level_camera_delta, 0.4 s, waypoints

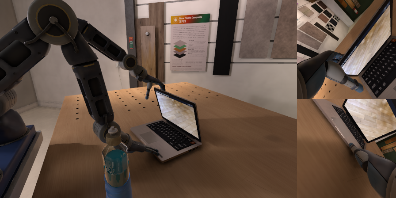R -58 442 536, 1 100 1, 84 -1 53, 25, tips 47 87 63, 22 120 83, 4 131 84, -15 122 82. L 31 244 795, 14 99 6, -90 15 -40, 81, tips 13 10 103, 18 -90 104, 3 -89 105, -11 -90 102. Camera 443, -1 32 95, 100 3 0

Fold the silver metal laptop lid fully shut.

R499502500499500502499t500500500i500502496m499496505r500500500 L424538457496500509500t500500500i500502501
